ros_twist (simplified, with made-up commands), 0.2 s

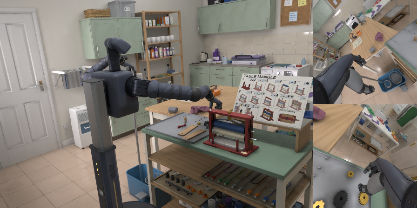R 731 -256 94, -2 0 -100, 98 -21 -2, 23, tips 15 20 124, 15 73 126, 6 43 75, -10 41 66, -21 39 60. L 411 346 388, 0 1 -100, -100 0 0, 75, tips 15 -2 125, 24 -92 125, 6 -92 126, -10 -40 66, -21 -40 59. Base. Camera -815 -1355 701, 63 73 -26, 74 -67 -8

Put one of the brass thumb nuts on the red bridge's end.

right_twist: {linear: {x: 0.066, y: 0.079, z: -0.097}, angular: {x: 0.02, y: -0.05, z: -0.12}}
right_gripper: {position: 0.023}
right_thumb: {thumb_x: 0.000, thumb_y: 0.000, thumb_z: 0.000}
right_index: {index_x: 0.000, index_y: 0.000, index_z: 0.000}
right_middle: {middle_x: 0.000, middle_y: 0.000, middle_z: 0.000}
right_ring: {ring_x: 0.000, ring_y: 0.000, ring_z: 0.000}
right_little: {little_x: 0.000, little_y: 0.000, little_z: 0.000}
left_twist: {linear: {x: 0.000, y: 0.000, z: 0.000}, angular: {x: 0.00, y: 0.00, z: 0.00}}
left_gripper: {position: 0.075}
left_thumb: {thumb_x: 0.000, thumb_y: 0.000, thumb_z: 0.000}
left_index: {index_x: 0.000, index_y: 0.000, index_z: 0.000}
left_middle: {middle_x: 0.000, middle_y: 0.000, middle_z: 0.000}
left_ring: {ring_x: 0.000, ring_y: 0.000, ring_z: 0.000}
left_little: {little_x: 0.000, little_y: 0.000, little_z: 0.000}
cmd_vel: {linear: {x: 0.000, y: 0.000}, angular: {z: 0.00}}
